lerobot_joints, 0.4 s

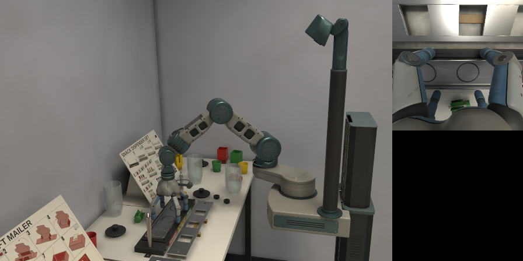R joints 28 -54 41 93 0 45 -20, 594 113 52, 1 1 -100, 70 72 1, 134, tips 0 -77 157, 77 0 158, 0 77 158, -77 0 158. Torso joints 583. Base. Camera 28 1516 851, 28 -92 -28, -96 -28 -4
{"j1.pos": 28.1, "j2.pos": -54.2, "j3.pos": 41.3, "j4.pos": 93.2, "j5.pos": -0.2, "j6.pos": 45.1, "j7.pos": -19.6, "grip.pos": 84, "thumb_x.pos": 0.0, "thumb_y.pos": -76.5, "thumb_z.pos": 157.4, "index_x.pos": 76.8, "index_y.pos": 0.0, "index_z.pos": 157.7, "middle_x.pos": 0.0, "middle_y.pos": 76.9, "middle_z.pos": 157.8, "ring_x.pos": -76.9, "ring_y.pos": 0.0, "ring_z.pos": 157.5, "t1.pos": 583.2, "forward.pos": 0.0, "left.pos": 0.0, "turn_left.pos": 0.0}

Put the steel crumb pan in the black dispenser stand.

{"j1.pos": 28.2, "j2.pos": -56.9, "j3.pos": 34.4, "j4.pos": 97.3, "j5.pos": -0.1, "j6.pos": 47.9, "j7.pos": -17.1, "grip.pos": 83, "thumb_x.pos": 0.0, "thumb_y.pos": -75.8, "thumb_z.pos": 157.4, "index_x.pos": 76.5, "index_y.pos": 0.0, "index_z.pos": 157.7, "middle_x.pos": 0.0, "middle_y.pos": 76.5, "middle_z.pos": 157.9, "ring_x.pos": -76.4, "ring_y.pos": 0.0, "ring_z.pos": 157.6, "t1.pos": 583.2, "forward.pos": 0.0, "left.pos": 0.0, "turn_left.pos": 0.0}
